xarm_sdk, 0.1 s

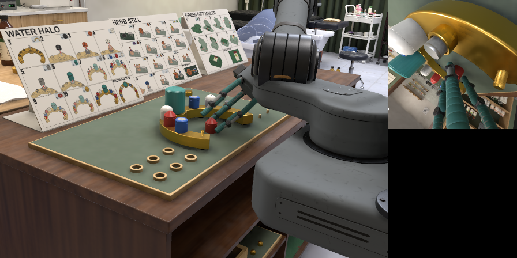R 487 -263 48, 41 70 -59, -29 -51 -81, 53. Base. Camera -75 668 426, 52 -78 -35, -82 -57 4
arm.set_servo_cartesian([487.5, -263.3, 47.5, -125.9, 0.0, -30.1])
arm.set_gripper_position(351)
base.move(0.0, 0.0, 0.0)

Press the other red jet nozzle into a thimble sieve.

arm.set_servo_cartesian([487.7, -262.3, 47.5, -130.9, 0.2, -30.1])
base.move(0.0, -0.1, 0.0)
